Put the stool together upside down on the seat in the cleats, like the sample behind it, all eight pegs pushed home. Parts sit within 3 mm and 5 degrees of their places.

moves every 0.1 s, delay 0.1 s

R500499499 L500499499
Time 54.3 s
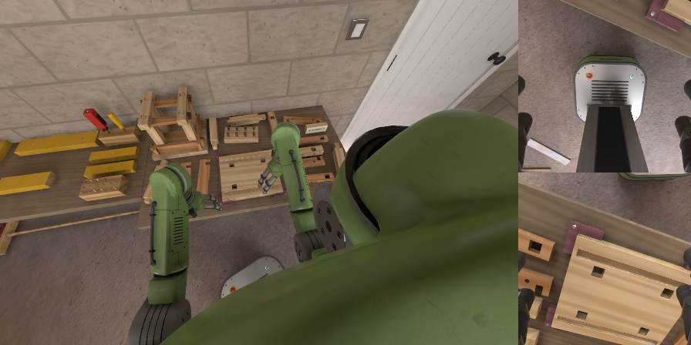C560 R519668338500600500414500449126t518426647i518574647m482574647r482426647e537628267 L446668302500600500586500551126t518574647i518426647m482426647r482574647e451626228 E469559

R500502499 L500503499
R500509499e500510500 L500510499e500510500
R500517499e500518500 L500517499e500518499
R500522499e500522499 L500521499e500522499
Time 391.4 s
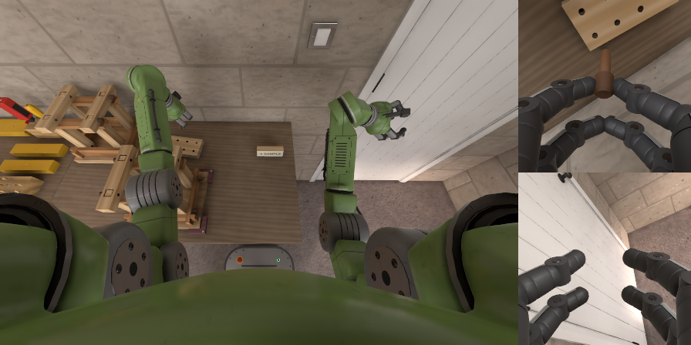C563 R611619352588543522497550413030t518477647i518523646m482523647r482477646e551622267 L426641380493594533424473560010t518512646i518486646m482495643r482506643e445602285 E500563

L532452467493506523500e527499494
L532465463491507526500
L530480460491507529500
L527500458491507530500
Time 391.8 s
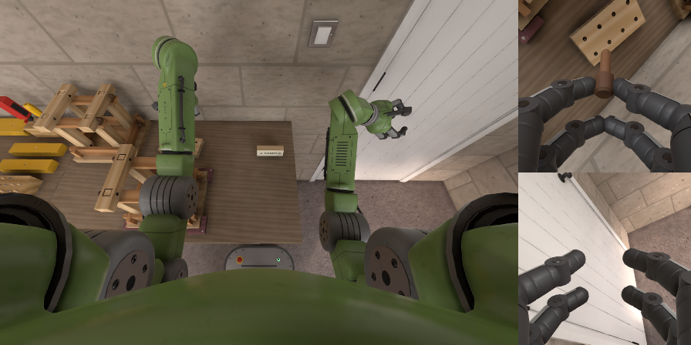C564 R611618352588543522497550413030t518477647i518523646m482523647r482477646e551621267 L439623365463589526443456569010t518512646i518486646m482495643r482506643e456601279 E500563

L522518458491507530500
L517535459490507530500
L513545460491507530500
L510548462492507528500
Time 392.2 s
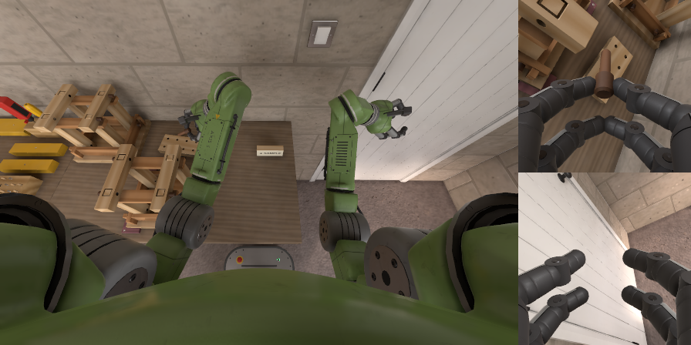C563 R611618353588543522497550413030t518477647i518523646m482523647r482477646e551621268 L446632349431569521472447580010t518512646i518486646m482495643r482506643e461612266 E500563

L507544465493506525500
L498533474494504518500
L490521483496503512500
L490510491
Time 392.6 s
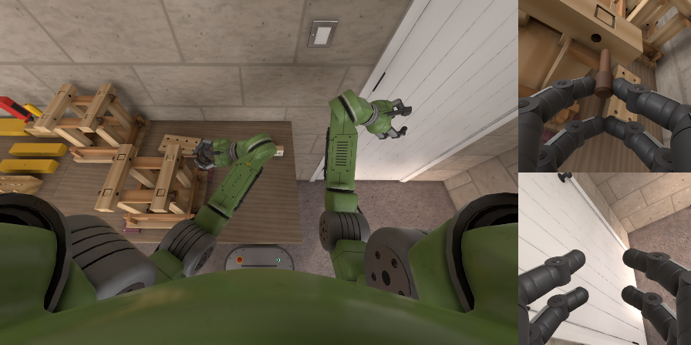C563 R611618353588543522497550413030t518477647i518523646m482523647r482477646e551621268 L447647337414546523496449586010t518512646i518486646m482495643r482506643e459619257 E500563

L495503496
hold
hold
hold
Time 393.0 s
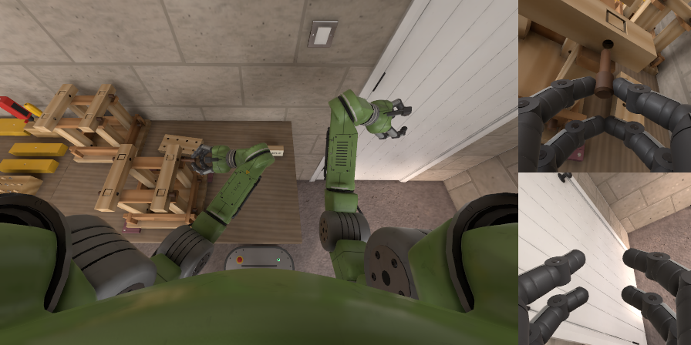C563 R611618353588543522497550413030t518477647i518523646m482523647r482477646e551621268 L445649335413543523498450587010t518512646i518486646m482495643r482506643e459620256 E500563

hold
L499500499
Le501508502
Le501508502
hold
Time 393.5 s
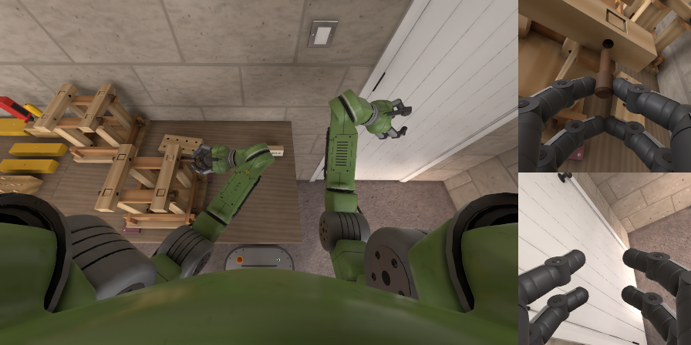C563 R611618353588543522497550413030t518477647i518523646m482523647r482477646e551621268 L445649335413543523498450587010t518512646i518486646m482495643r482506643e459621256 E500563

L499500499
hold
L499499499
L497498500
L495498500500499500500
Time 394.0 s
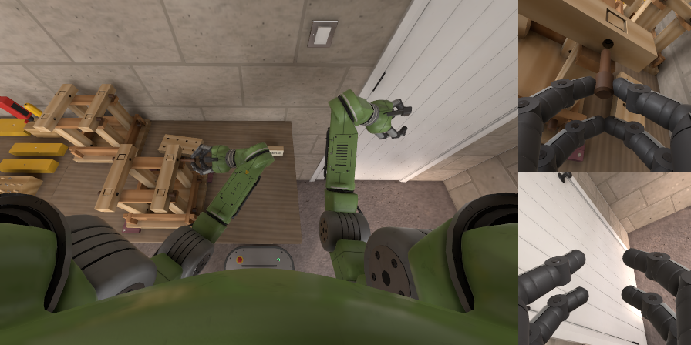C563 R611618353588543522497550413030t518477647i518523646m482523647r482477646e551621268 L445649335413543523498450587010t518512646i518486646m482495643r482506643e458621256 E500563

L495498499
L496499499
L496499499
L496499499
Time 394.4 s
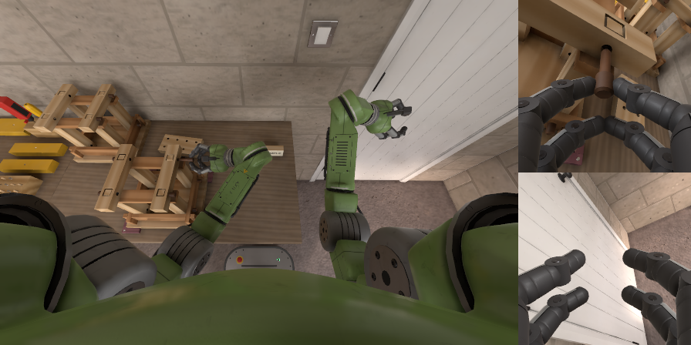C563 R611618353588543522497550413030t518477647i518523646m482523647r482477646e551621268 L443648335413543522497450587010t518512646i518486646m482495643r482506643e458621256 E500563

L496500499
L496500499
L495500499i499518493
L495499499
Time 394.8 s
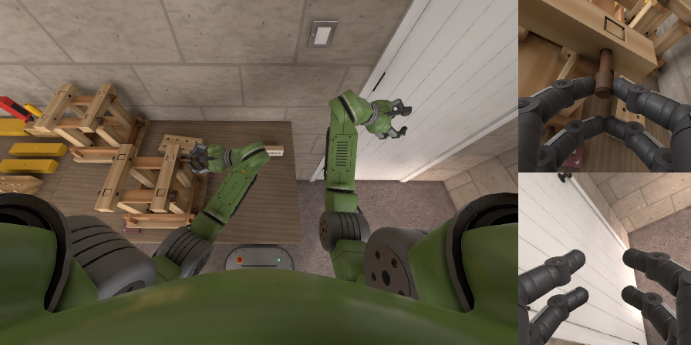C563 R611618353588543522497550413030t518477647i518523646m482523647r482477646e551621268 L442648336413544522497450587010t518512646i518486646m482495643r482506643e457621255 E500563

L495499499
L495499499
L494500499
L494500499
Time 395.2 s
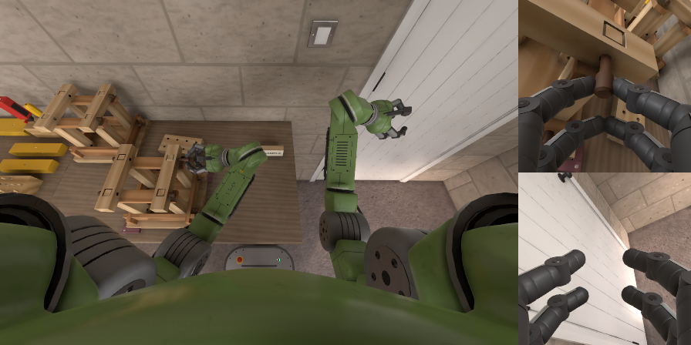C563 R611618353588543522497550413030t518477647i518523646m482523647r482477646e551621268 L440648336413543522497450587010t518512646i518486646m482495643r482506643e457622254 E500563

L494500499
L494499499
L494499499
L494499499i499517493m500510496
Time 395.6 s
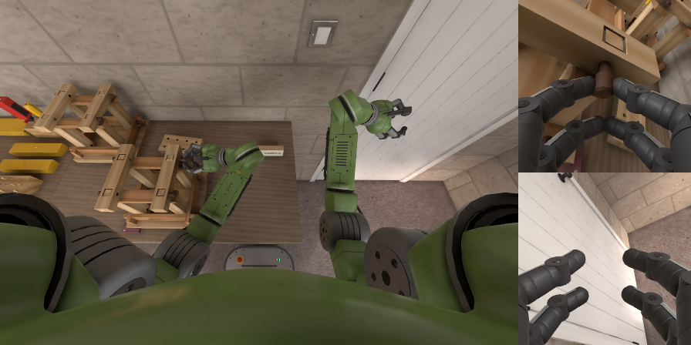C563 R611618353588543522497550413030t518477647i518523646m482523647r482477646e551621268 L437648336413543522497450587010t518512646i518486646m482495643r482506643e456622253 E500563

L494500499
L494499498
L494499498
L495500499t501488495i499517493m500509495r500491496
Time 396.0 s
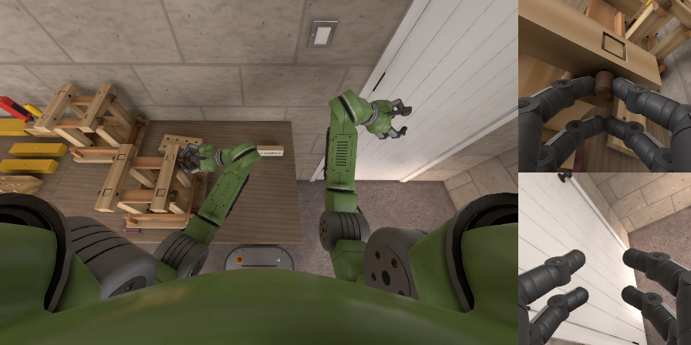C563 R611618353588543522497550413030t518477647i518523646m482523647r482477646e551621268 L435648335413544522497450587010t518512646i518486646m482495644r482506643e455622252 E500563

hold
L499500499i499516494
hold
hold
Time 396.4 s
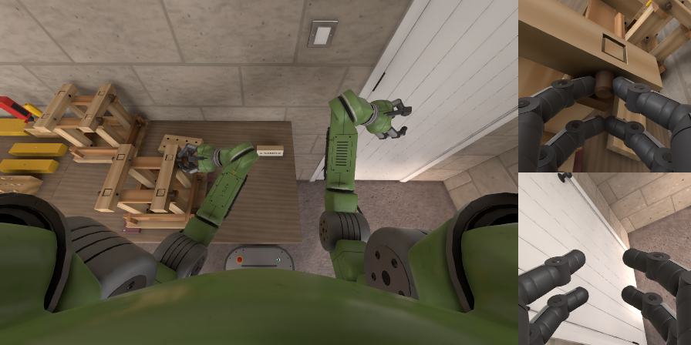C563 R611618353588543522497550413030t518477647i518523646m482523647r482477646e551621268 L434648336413543522497450587010t519512646i518486646m482495643r482506644e455622252 E500563

hold
hold
Lt500489495m500508496
L498500499
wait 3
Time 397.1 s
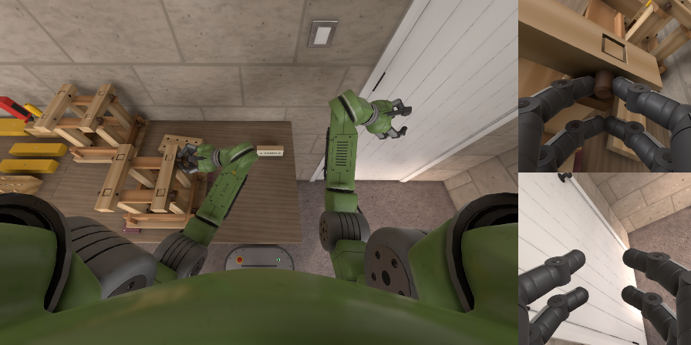C563 R611618353588543522497550413030t518477647i518523646m482523647r482477646e551621268 L434648336413543522497450587010t519512646i518486646m482495643r482506644e455622252 E500563

Lt500494498i500508497m500504498r500496498
Lt499500500i500501500m500501500r500499500
Lt500501500i500499500m500499500r500501500
Lt500502500i500498500m500499500r500502500
L499500499t501502500i500498500m500498500r500502500
Lt500503500i500497500m500497500r500503500
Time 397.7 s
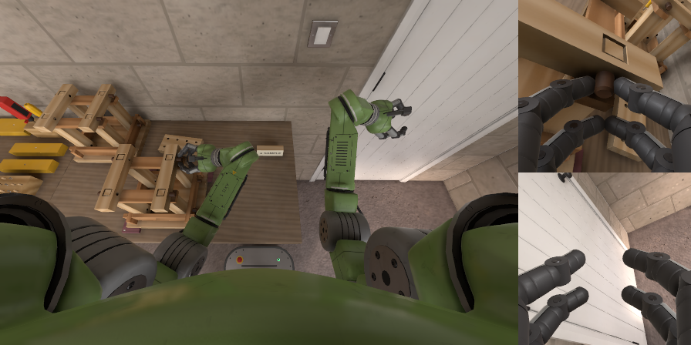C563 R611618353588543522497550413030t518477647i518523646m482523647r482477646e551621268 L434648336413543522497450587013t518514646i518485646m482493644r482508644e455622252 E500563

Lt500509500i500490500m500488501r500510501
Lt500511500i500488501m500487502r500512502
Lt500511500i500487501m500489502r500510502
Lt500508501i500487502m500494502r500506502
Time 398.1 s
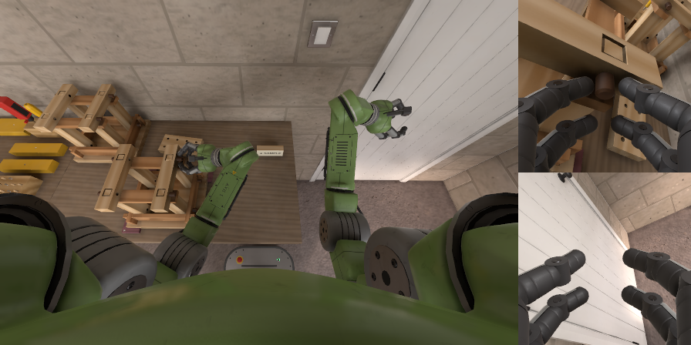C563 R611618353588543522497550413030t518477647i518523646m482523647r482477646e551621268 L434648336413543522497450587024t518522646i518482645m482482645r482518645e455622252 E500563

L501496496i500487502m500496501r500503501
L505489492i500487502
L512481493500501498500t500507500i500481501m500491500r500509500
L520474497500502496500t500509500i500489500m500486500r500514500
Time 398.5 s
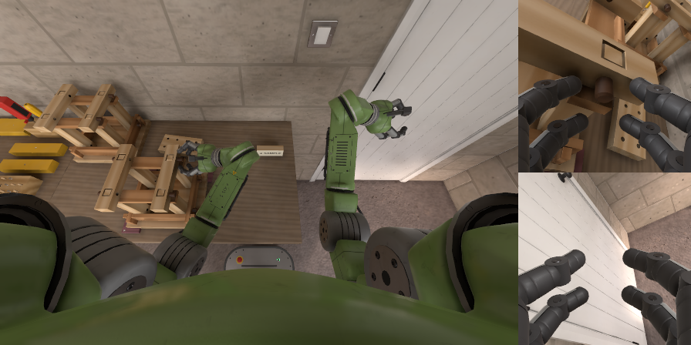C563 R611618353588543522497550413030t518477647i518523646m482523647r482477646e551621268 L435645334413544522497450587043t518528647i518469647m482477647r482522647e455621251 E500563

L511469508500505491500t500513500i500489500m500482500r500518500
L488465523501509484500t500510500i500495500m500486500r500514500
L468462532501512479500t500506500r500509500
L459461534501513477500
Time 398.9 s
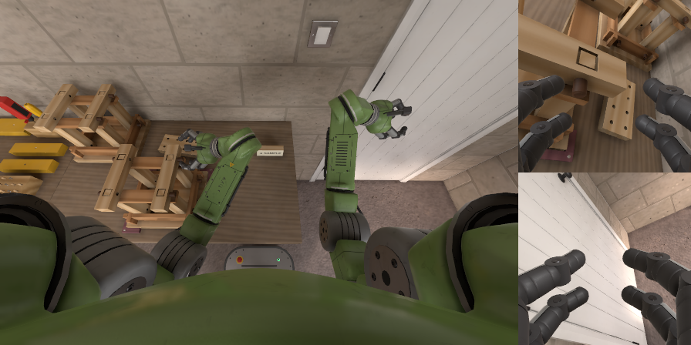C563 R611618353588543522497550413030t518477647i518523646m482523647r482477646e551621268 L436633340424558530497450587068t518542647i518457647m482459647r482540647e454616253 E500563

L456464531501514475500
L454470524502515474500
L453477516503516474500
L453484509503516474500
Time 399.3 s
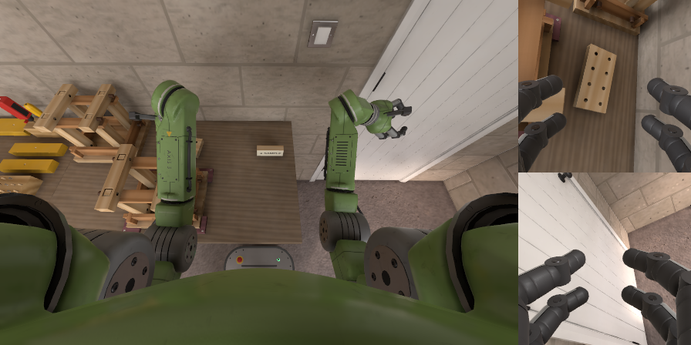C563 R611618353588543522497550413030t518477647i518523646m482523647r482477646e551621268 L419620353457579543496451587070t518543647i518457647m482458647r482543647e449609260 E500563

L454490503502516474500
L454496498502515475500
L458499495502513477500
L465501494501511481500
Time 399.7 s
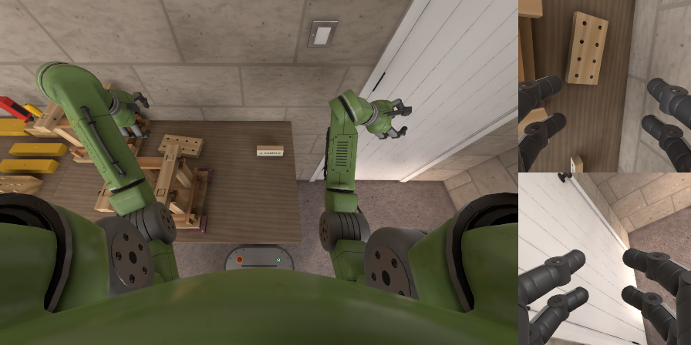C563 R611618353588543522497550413030t518477647i518523646m482523647r482477646e551621268 L401617354499587550497450587070t518543647i518457647m482457647r482543647e435602268 E500563

L474501493501509485500
L481501494501507488500
L488501495501504492500
L495500497501502497500
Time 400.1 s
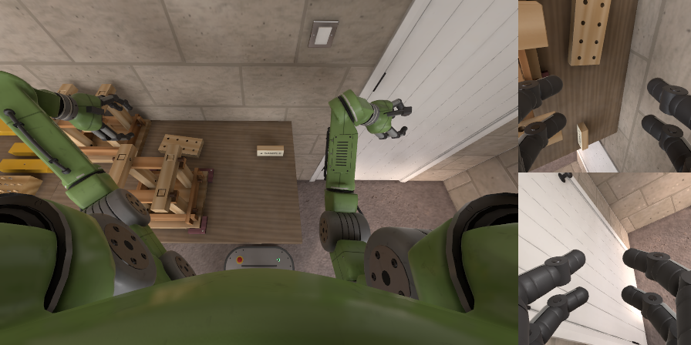C564 R611618352588543522497550413030t518477647i518523646m482523647r482477646e552621268 L391618352523584549497450586070t518543647i518457647m482457647r482543647e425597271 E500563

hold
hold
L502499499
hold
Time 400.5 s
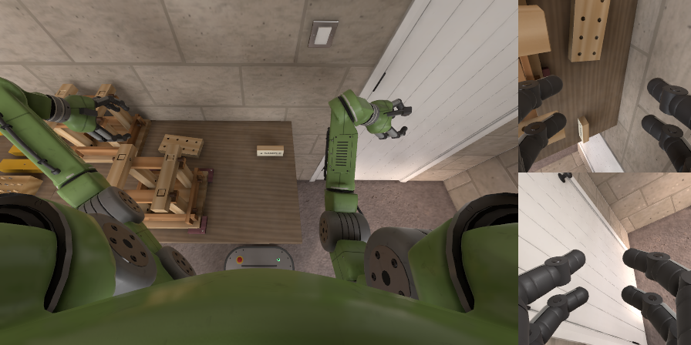C563 R611618353588543522497550413030t518477647i518523646m482523647r482477646e552621268 L390618352525583550498449586070t518543647i518457647m482457647r482543647e425597271 E500563

L502499499
L503499500
hold
hold
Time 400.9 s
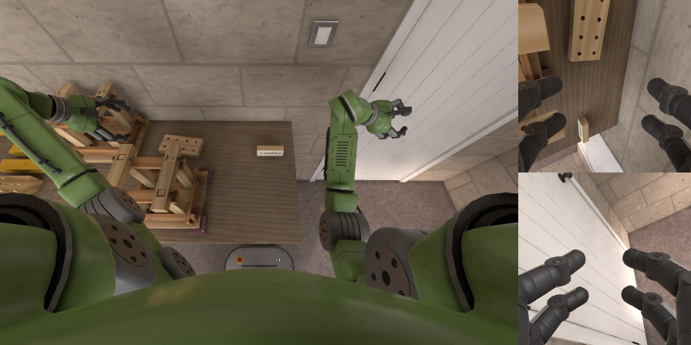C563 R611618353588543522497550413030t518477647i518523646m482523647r482477646e552621268 L391618352525583550498449586070t518543647i518457647m482457647r482543647e425597271 E500563

hold
B500502500
B500510500
B500522500
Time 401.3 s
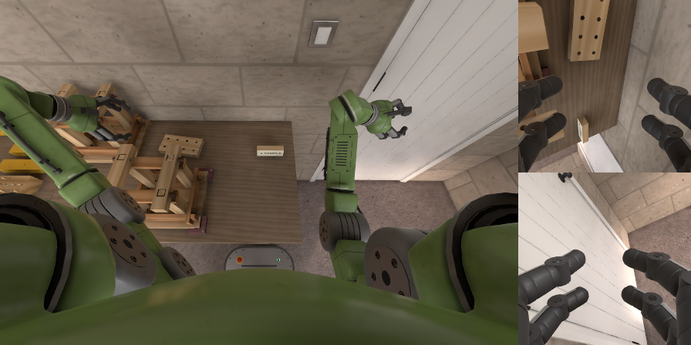C563 R611618353588543522497550413030t518477647i518523646m482523647r482477646e550621268 L391618352524583550498449586070t518543647i518457647m482457647r482543647e424597271 E500563

B500535500
B500545500
B500551501
B500552501
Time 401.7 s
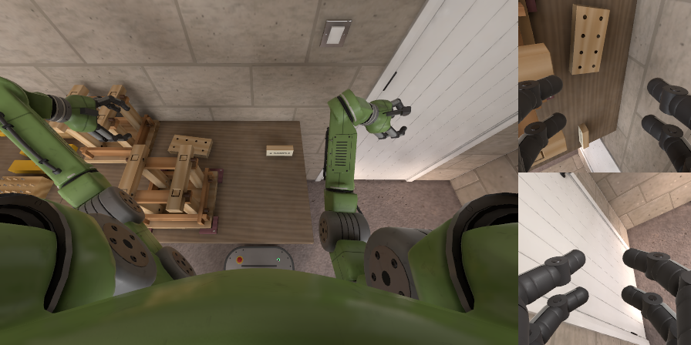C563 R610618353588543522497550413030t518477647i518523646m482523647r482477646e551621268 L390618352524583550498449586070t518543647i518457647m482457647r482543647e424597271 E500563

B500548500
B500538500
B500526500
B500512500
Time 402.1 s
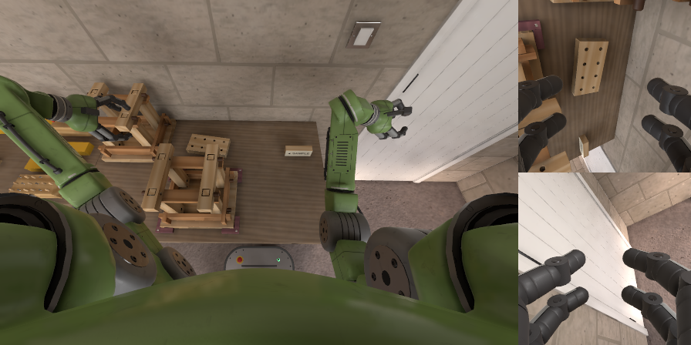C563 R612617352588542522497550413030t518477647i518523646m482523647r482477646e555621268 L393619352525583550498449586070t518543647i518457647m482457647r482543647e429597270 E500563

hold
hold
hold
hold
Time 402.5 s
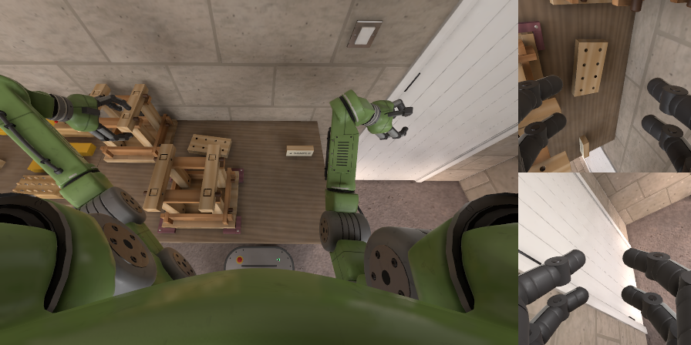C563 R611619353587543522497550413030t518477647i518523646m482523647r482477646e550621268 L391618352524583550498449586070t518543647i518457647m482457647r482543647e424597271 E500563

hold
hold
hold
hold
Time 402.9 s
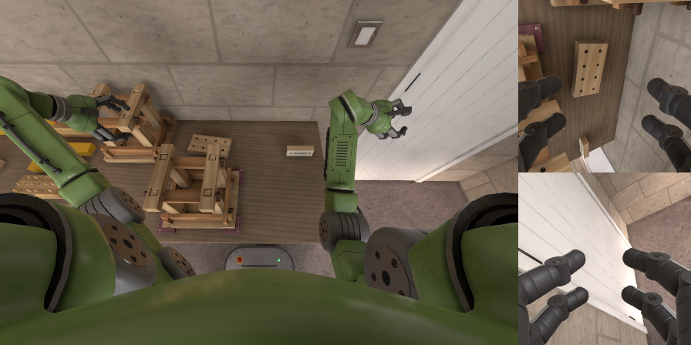C563 R611618353588543522497550413030t518477647i518523646m482523647r482477646e552621268 L391618352525583550498449586070t518543647i518457647m482457647r482543647e426597271 E500563

hold
hold
hold
hold
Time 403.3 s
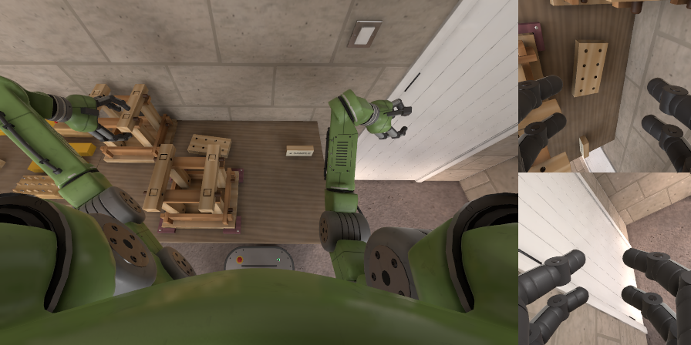C563 R611618353588543522497550413030t518477647i518523646m482523647r482477646e551621268 L391618352524583550498449586070t518543647i518457647m482457647r482543647e425597271 E500563

hold
hold
hold
hold
hold
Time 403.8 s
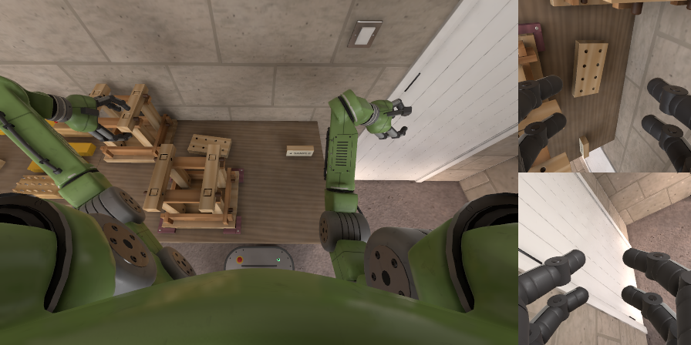C563 R611618353588543522497550413030t518477647i518523646m482523647r482477646e552621268 L391618352525583550498449586070t518543647i518457647m482457647r482543647e425597271 E500563

hold
hold
hold
hold
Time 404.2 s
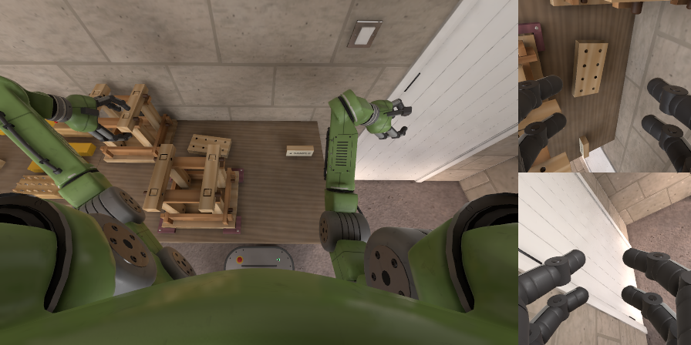C563 R611618353588543522497550413030t518477647i518523646m482523647r482477646e552621268 L391618352524583550498449586070t518543647i518457647m482457647r482543647e425597271 E500563

hold
hold
hold
hold
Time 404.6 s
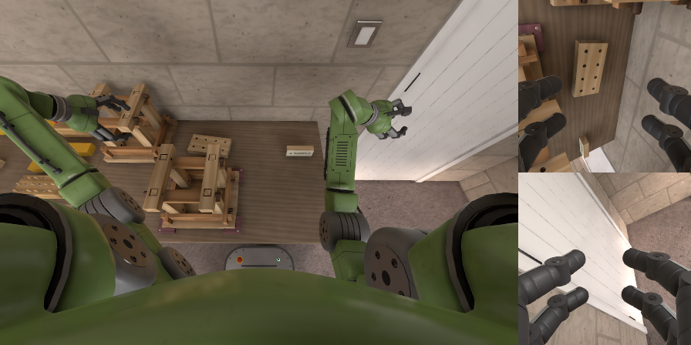C563 R611618353588543522497550413030t518477647i518523646m482523647r482477646e552621268 L391618352525583550498449586070t518543647i518457647m482457647r482543647e425597271 E500563

done
